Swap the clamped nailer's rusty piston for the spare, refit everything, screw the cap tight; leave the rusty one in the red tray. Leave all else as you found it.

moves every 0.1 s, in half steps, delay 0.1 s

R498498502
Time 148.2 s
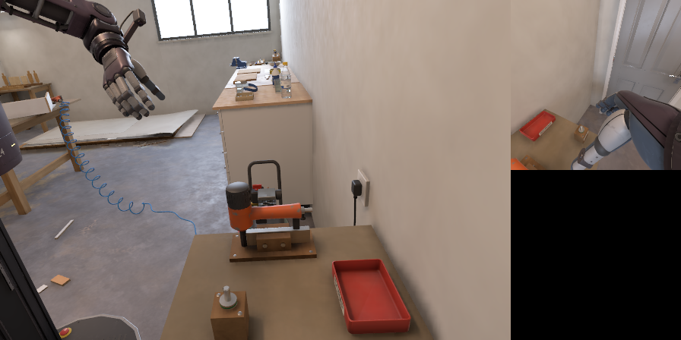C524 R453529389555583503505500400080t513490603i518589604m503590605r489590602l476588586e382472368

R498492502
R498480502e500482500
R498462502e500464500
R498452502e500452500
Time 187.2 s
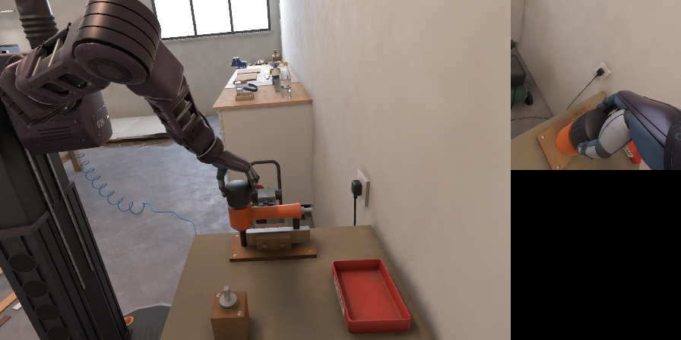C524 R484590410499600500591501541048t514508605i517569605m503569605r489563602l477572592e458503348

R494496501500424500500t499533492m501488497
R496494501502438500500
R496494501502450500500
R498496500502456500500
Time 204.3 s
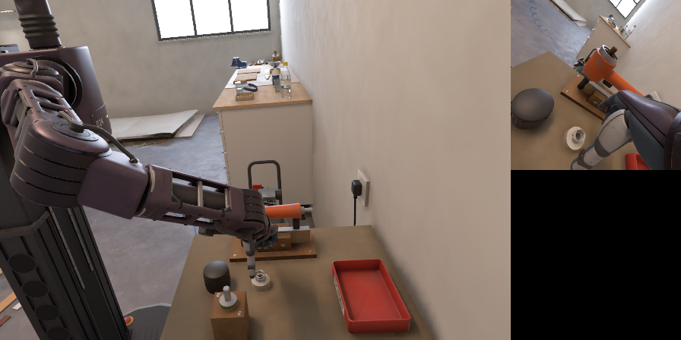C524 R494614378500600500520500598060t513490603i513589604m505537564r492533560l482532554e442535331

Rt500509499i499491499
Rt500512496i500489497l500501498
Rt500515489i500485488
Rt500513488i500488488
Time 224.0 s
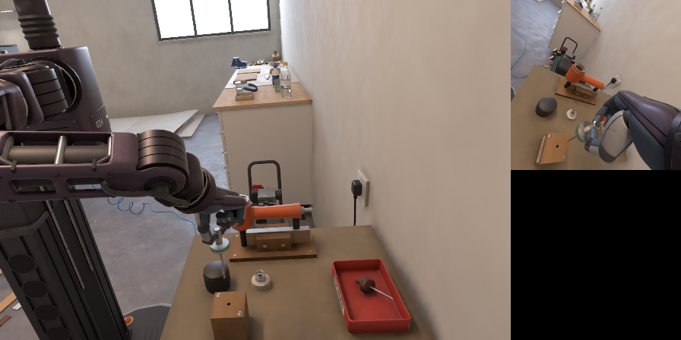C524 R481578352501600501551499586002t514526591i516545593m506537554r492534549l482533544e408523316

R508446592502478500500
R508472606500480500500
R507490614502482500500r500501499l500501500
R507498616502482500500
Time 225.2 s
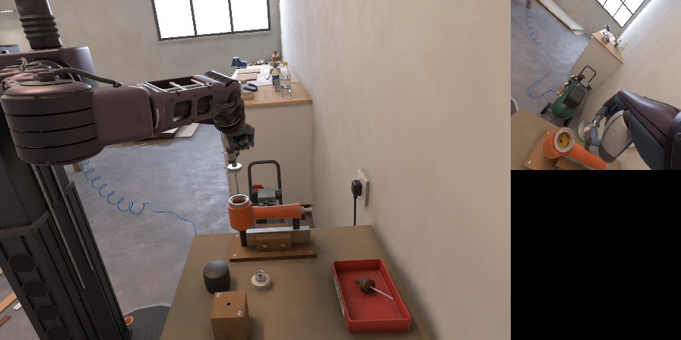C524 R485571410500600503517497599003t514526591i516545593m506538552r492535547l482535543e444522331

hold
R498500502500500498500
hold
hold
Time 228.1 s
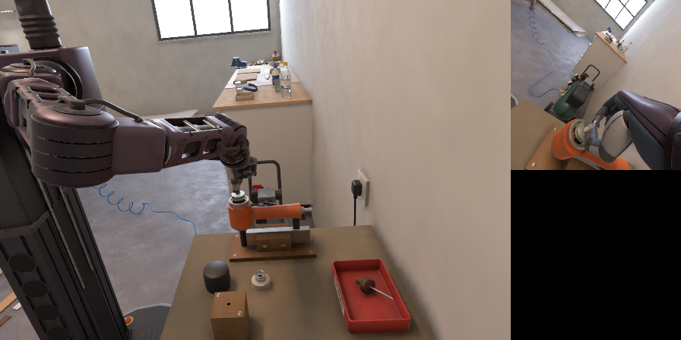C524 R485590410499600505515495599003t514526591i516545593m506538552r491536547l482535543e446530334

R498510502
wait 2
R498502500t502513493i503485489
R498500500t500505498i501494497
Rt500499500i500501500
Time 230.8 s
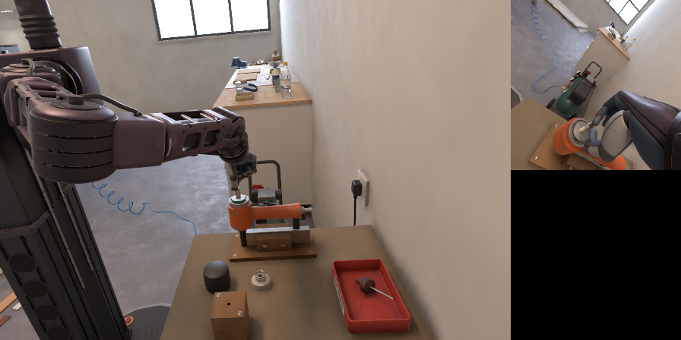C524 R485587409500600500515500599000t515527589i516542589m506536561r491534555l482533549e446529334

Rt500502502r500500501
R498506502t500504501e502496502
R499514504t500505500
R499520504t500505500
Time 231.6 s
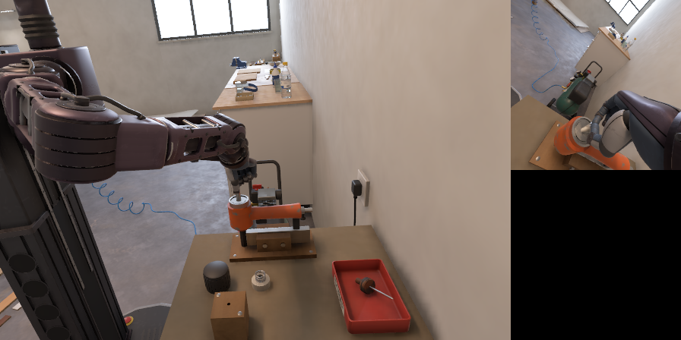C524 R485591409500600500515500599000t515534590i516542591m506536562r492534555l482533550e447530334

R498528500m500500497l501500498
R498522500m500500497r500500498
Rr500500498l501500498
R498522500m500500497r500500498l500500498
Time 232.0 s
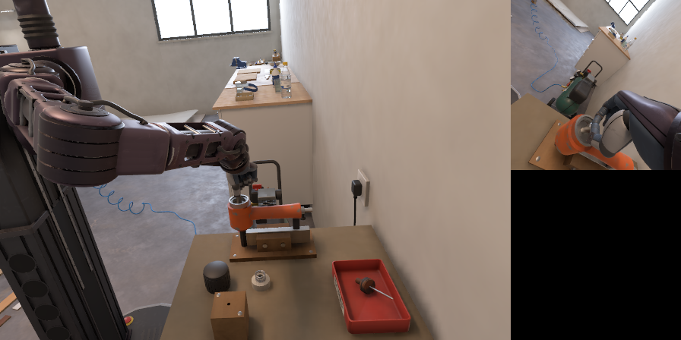C524 R485594410501600501516499599000t515534589i516542590m506536558r492534552l483533547e447531335

Rr500500498l500500498
Rm500500497r500500498l500500498
Rr500500498
Rm500500498r500501498l500501499
R498518500m500501499l500501499
R498496500498500500500m500501499
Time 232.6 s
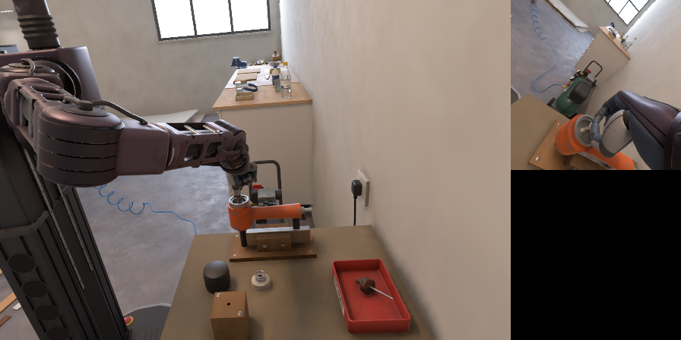C524 R485594410501600501516499599000t515534589i516542590m506536554r492534549l482533544e447531335

R498470498497500496500r500501499l500501499
R498450498500500482500
R495446495500500468500t505522483i505481482
R494456487501502462500t504521484i504482483r499501499l500501500
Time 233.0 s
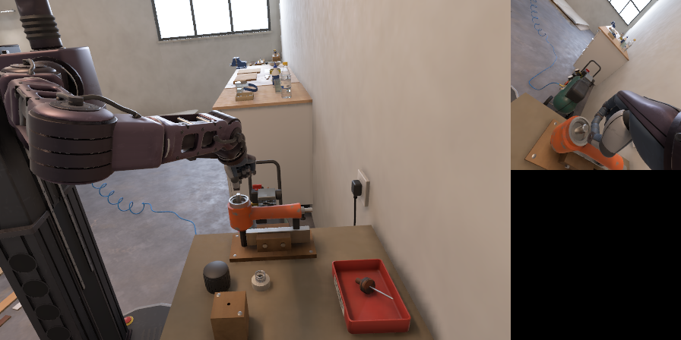C524 R486587409508600500515499599000t514535590i516542591m506537553r492535548l482534543e446529333

R499468476501502460500r499501500
R505482461501500460500i505481483
R509494446501500460500
R511500432501502460500t504520486i504482485m500501499r500501499l500500499
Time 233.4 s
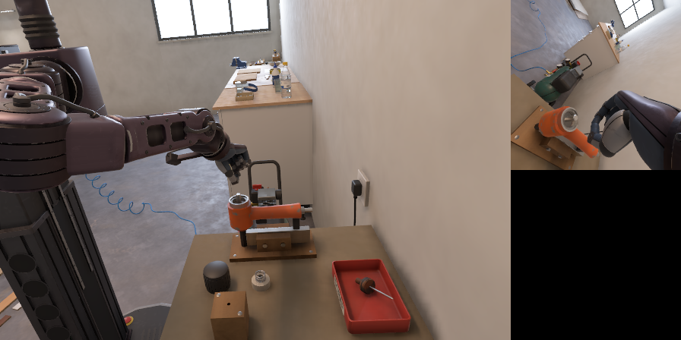C524 R487582403535594500515494599000t514535590i516542591m506537553r491536548l482535543e436527326

R514506420501502462500t503515489i504487489m500500498r500501498
R519524413500502472500t502510492i503491492m500500498l500501498
R523546412t501506495i501495495m500501498r500501498
R521564431499502510500t501502497i501498498m500501498r500501498
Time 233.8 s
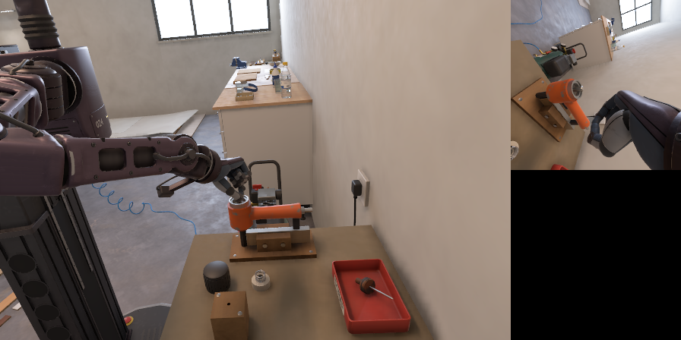C524 R491584386556583500515490598000t514534590i516542591m506538551r491537546l481536542e422526320

R518574453500502528500t500500499i500501500m500501500r500501500
R513574478499500538500i499501500m500499503r500499502l501499502
R509570491499500540500t500500499m500499505r500498504l501498503e554516523
R504564499501502540500m500499505l501498504
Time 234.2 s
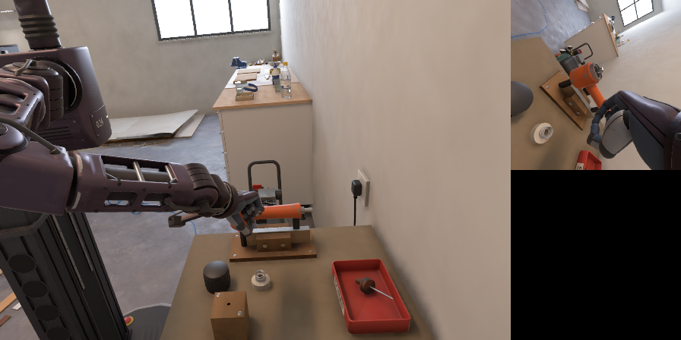C524 R493599377539592500517493598000t514533589i517543591m506538552r492536546l482536542e425528321

R504558501501502540500t501505497i501495497m500499504r500499503
R502556502499502540500t503514491i503487490
R504550501499500538500t504521484i504481483m499500500r500501500
R502542502498500529500t503517488i503485487m500500498r500501498l500500498
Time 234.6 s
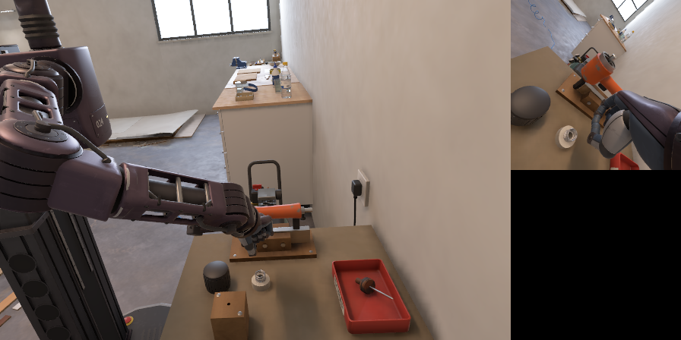C524 R494611377512599500519497598000t514535588i517542590m506537557r492535550l482534545e436533327

R503532504498500518500t503513492i503488491
R498518502t502508495i502493495m500500498r500501498
R498506502500500502500t502503498i502497498m500500498r500501498l500501498
Rt501498500i501501500m500500498
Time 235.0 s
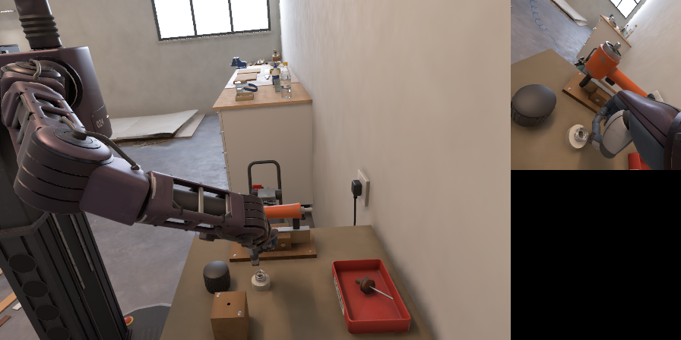C524 R494617377500600500519500598000t514535588i516542590m506537554r492536548l482534543e441537331

Rm500501499r500500499l500501500
Ri499501500m500500501r500499501l500500502
Rt500499501i500501502m500500502l500499501
Rt500493507i498511510m500497509r500499502l500499501
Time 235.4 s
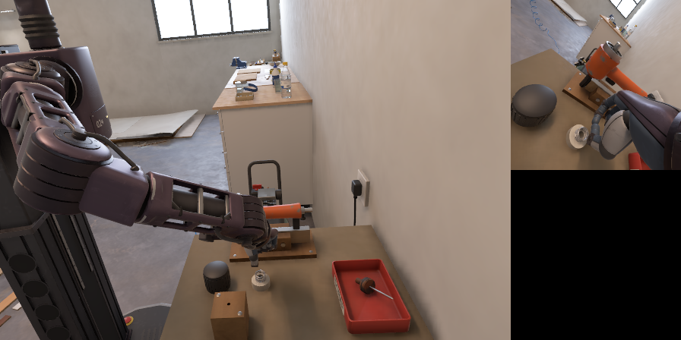C524 R494617377500600500519500598000t514533589i517544590m506537554r492536547l481535543e441537331

Rt500476516i498529516m498507533r500496524l503495511
Rt499463514i500541511m498530547r497516549l502502534
Rt498464507i502536503m498552541r497546552l498527546
Rt499478500m499547520r496554532l494554533
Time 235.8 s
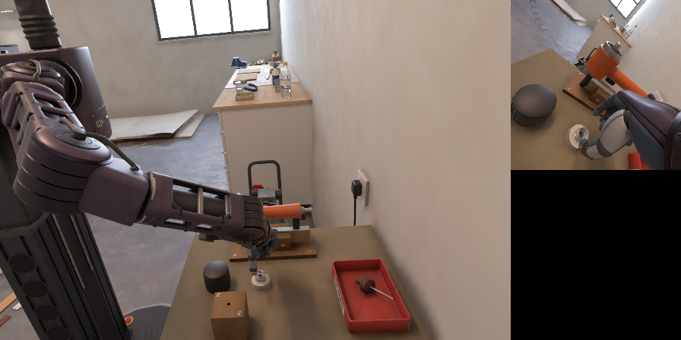C524 R494617377500600500519500598046t514505605i516578606m503550595r491536584l481529566e441537331

Rt499490498r500538508l494553510
Rt500496499i500501500m500511500r501515499l495528497
Rm500504500r501509499l499509496
Rr500507499l500505497
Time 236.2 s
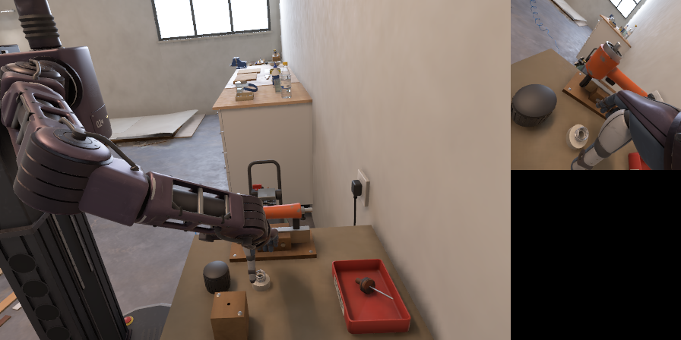C524 R494617377500600500519500598080t513489603i518589604m503589606r489584603l477584588e441537331

R498510502t500512501i500489501m500488499r500490499l500494503
R498528500i500485501r500490499l500494503
R498542500m500489500r500489499
R498542500t500505500i500495500m500495500r500496500l500496502
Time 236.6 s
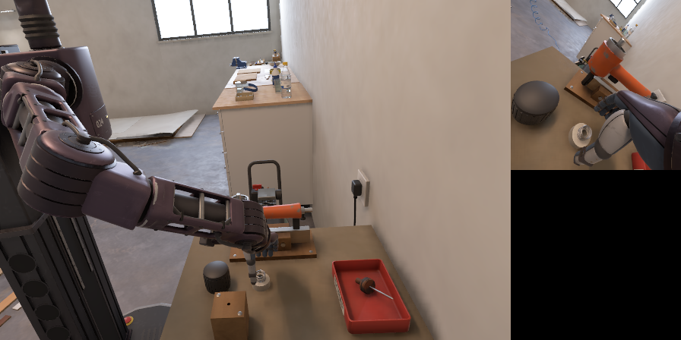C524 R493621377500600500520500598066t513499604i518577605m503579605r489578602l477580590e442538332

R500538500t500506500i500498500l500498501
R500534502t500514500i500494500m500496500e510518515
R498526502t500501500i500499500m500499500
Rt500498500i500501500
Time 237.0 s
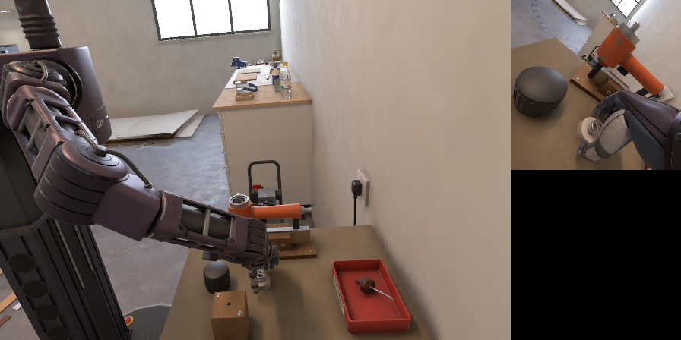C524 R494628377500600500519500598051t513509604i518572605m503574605r489575602l477577591e443543335

hold
hold
Ri500501500
Rt500505500i500495500m500495500r500495500l500496501
Rl500495501
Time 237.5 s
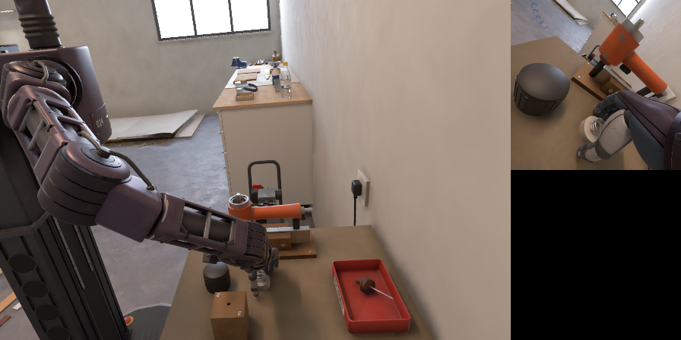C524 R493629377500600500520500598057t513505604i518574605m503575605r489575602l477577591e444544335

Rt500505500i500495500m500495500r500495500l500495500
Rt500505500i500495500m500495500r500495500l500496500
Rt500505500i500495500m500495500r500495500l500497500
Ri500495500m500495500r500495500l500496500
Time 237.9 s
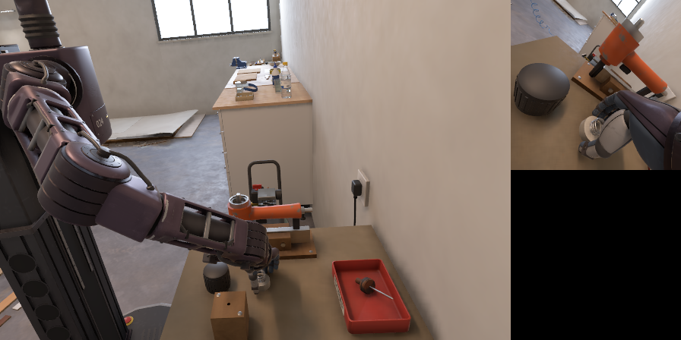C524 R493629377500600500519500598044t513511604i518567605m503568605r490569602l477570592e444544335

Rt500504500i500495500m500495500r500495500l500496500
Rt500504500i500495500m500495500r500495500
Rt500504500i500495500m500495500r500495500l500496500
Rt500499500i500495500m500498500r500495500l500496500
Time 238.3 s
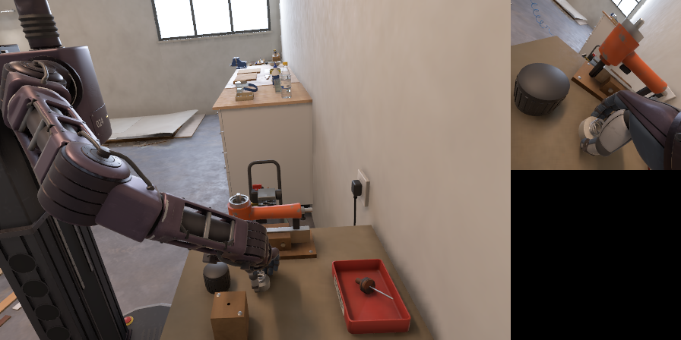C524 R493629377500600500520500598035t513515605i518562605m503563605r490563602l477566592e444544335

Rt500502500i500499500r500495500l500493500
Rt500509498i500497499m500499499r500496500
Rt501516497i500495499m500497499
Rt501514498
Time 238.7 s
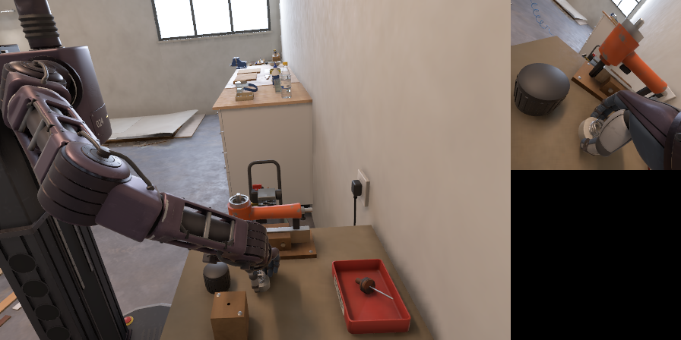C524 R493629377500600500519500598033t513516604i518560605m503562605r490557602l477559592e444544335

R498496502i500493499m500495499r500499500l500498500
R498478502i499492498m500494499
R500456502
R500426502r500499500
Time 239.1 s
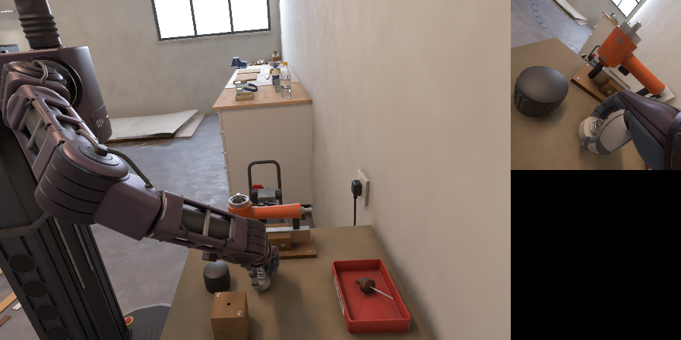C524 R493627377500600500520500598031t513517605i518560605m503562605r490556602l477557592e443543335

R498406500
R498390502500498500500
R498384502t501514497i500493499e478446475
R497384508t501515497i500492499e479450479
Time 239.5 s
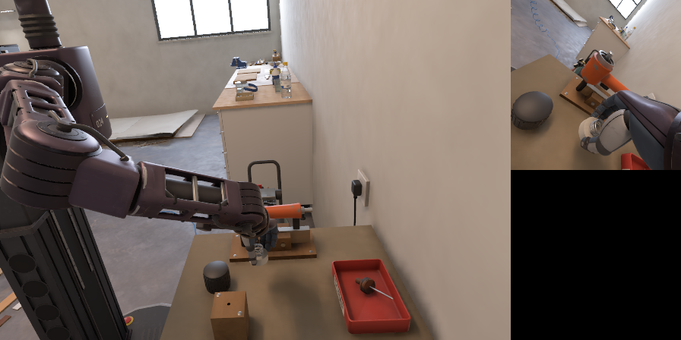C524 R494608377500600500519500598031t513516605i517560605m503561605r489556602l477557592e440534330

R494386517500498502500e480456483
R487396540i500492498
R480414565500498500500t500515497m501494498
R473444588500498500500
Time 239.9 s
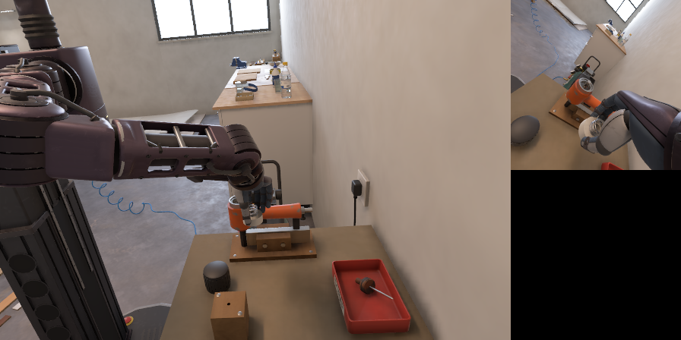C524 R492586382500600500518500598031t513517605i518560605m503562606r489556602l477557592e436525326

R469472603
R466492611500498500500e542492527
R470506605e547494534
R478522576502498500500e538500529
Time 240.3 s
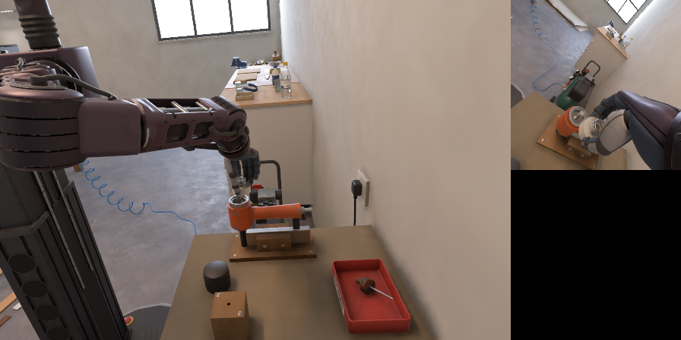C524 R486581402500600499516501599031t513517605i518560605m503562605r489556602l477557592e441522329

R485536540
R492528515
hold
R498500502500500500500
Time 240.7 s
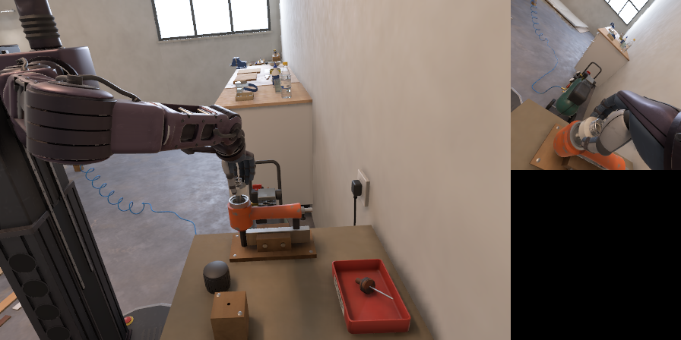C524 R484586410500600500516500599031t513517605i518560605m503562605r489556602l477557592e447523334

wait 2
R496502501
R494506501498500498500
R496508501
R496510503
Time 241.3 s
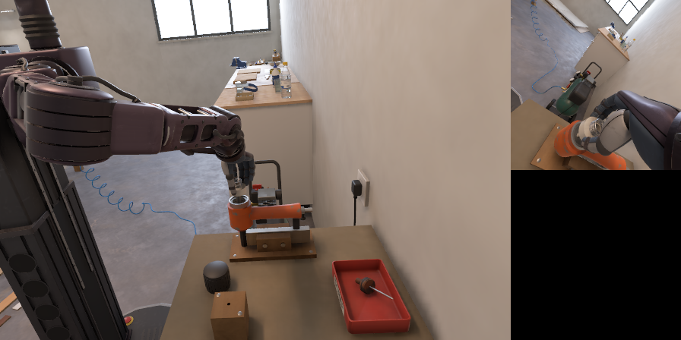C524 R483587409500600500516500599031t513517605i518560605m503562605r489556602l477557592e447524334

R498512502
R498512502t502515497
hold
hold
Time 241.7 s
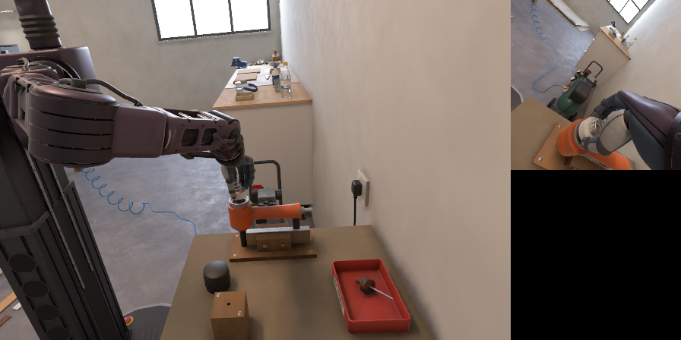C524 R483590409501600499516501599031t513517605i518560605m503562605r489556602l477557592e447524334

hold
R500502502496500499500
R500504502490500499500
R500506502488500502500
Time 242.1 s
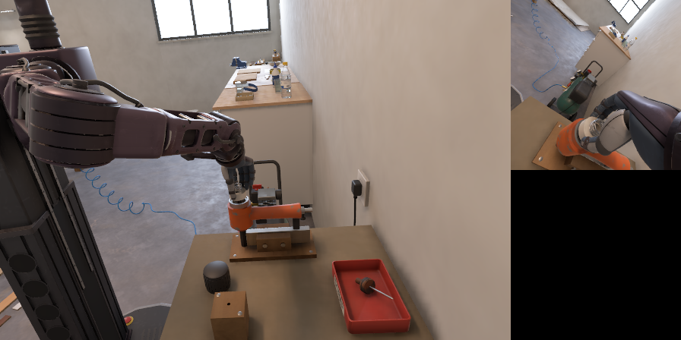C524 R483590409501600498516501599031t513517605i518560605m503562605r489556602l477557592e448524334

R499506504490500501500
R498506502494500501500
R498504502
R498502502502500500500
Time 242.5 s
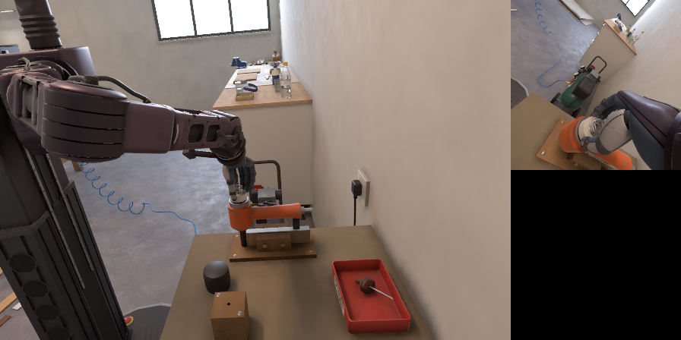C524 R483591410500600492516508598031t513517605i518560605m503562605r489556602l477557592e450524336

R499502504506500499500
R498500502510500499500
R498500502510500499500
R498502500508500499500
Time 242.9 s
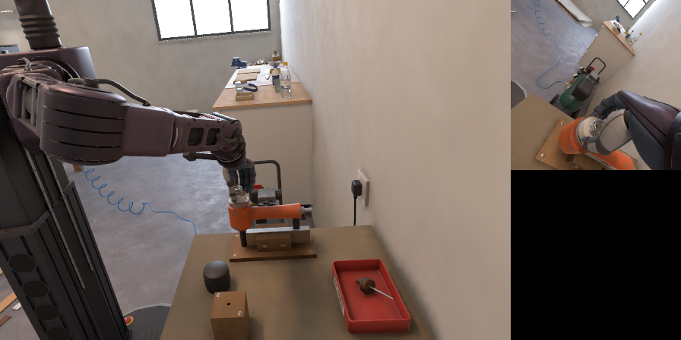C524 R483592410501600496516504599031t514517605i518560605m503561605r489555602l477557592e449525336

R498504500506500499500
R498504500
R498504500
hold
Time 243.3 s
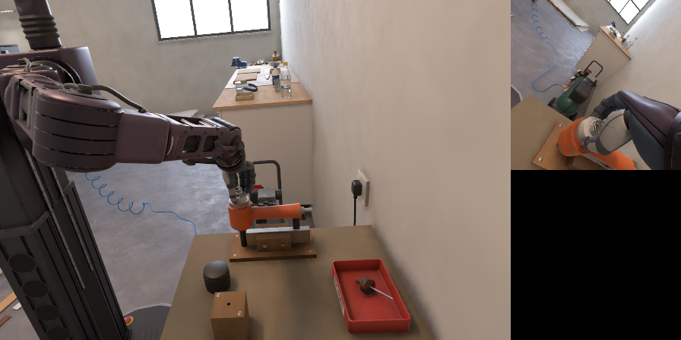C524 R483593410501600500516500599031t514517605i518560605m503562605r489555602l477557592e448526335

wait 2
Rt500507498i499496499m500497499
Rt500499500i500499500m500499500
Rt500498500i500502500m500502500r500502500l500502500
Rt500496500i500504500m500504500r500505500l500505500
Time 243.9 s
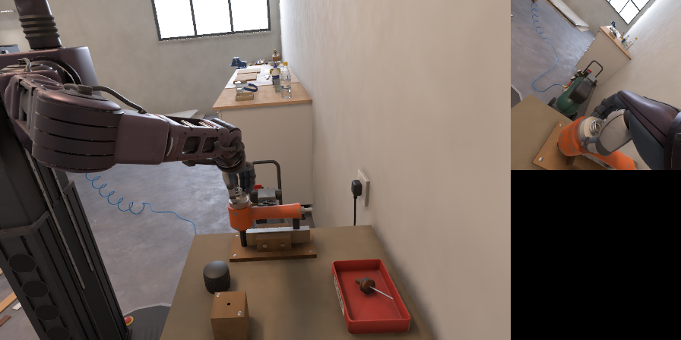C524 R483593410501600500516500599032t513516604i518560605m503562605r489555602l477557592e448526335

Rt500491500i500511500m500511500r500514500l500515500
Rt500480500i500521500m500520500r500523500l499522498
Rt500483500m500517500l500518497
Rt499490500r500515499l501510497
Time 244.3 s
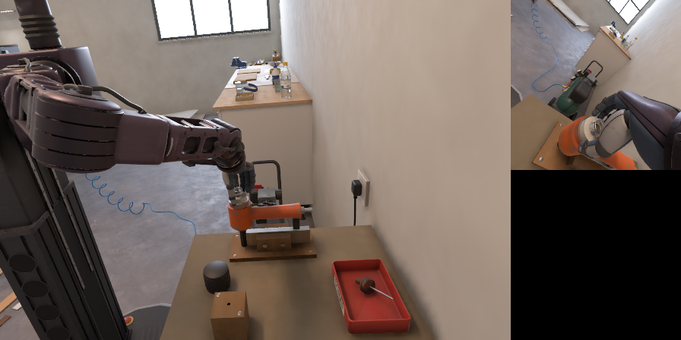C524 R483593409501600500516500599053t513506605i518571606m503573606r489569603l476571592e448526335

Rl501505498
hold
Rr500501500
hold
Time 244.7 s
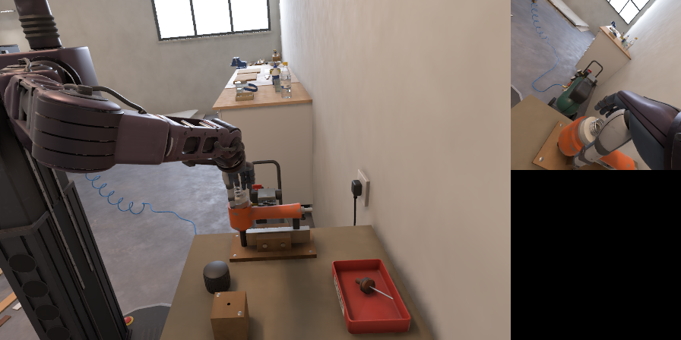C524 R483593410501600500516500599074t513496605i518583605m503583605r489583602l477582589e448526335

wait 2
R498484502
R498458502
R498440498501498494500
R493438495500494484500
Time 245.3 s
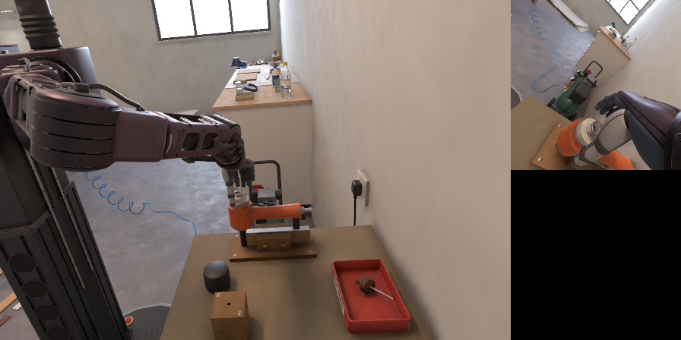C524 R483590410501600500516500599074t512496605i518583605m503583605r489583602l477583588e447525334

R488448487499490474500
R483466482498488468500
R480480474497486464500
R477490465497484464500
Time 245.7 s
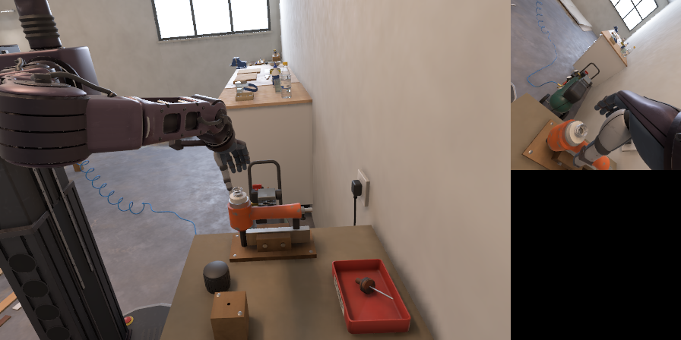C524 R482579407517599500510498599074t512496605i518583605m503583605r489583602l477583588e441522329

R474496457495484464500
R471502451495484464500
R471504447494484467500
R471504445490482467500
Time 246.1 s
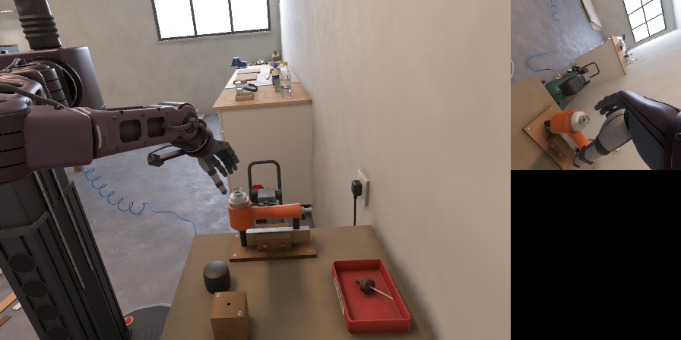C524 R478578398541591501499500600074t512496605i518583605m503583605r489583602l477583588e427523321

R468514444486478474500
R468528440483474482500
R475542445481474496500
R482552456481474511500
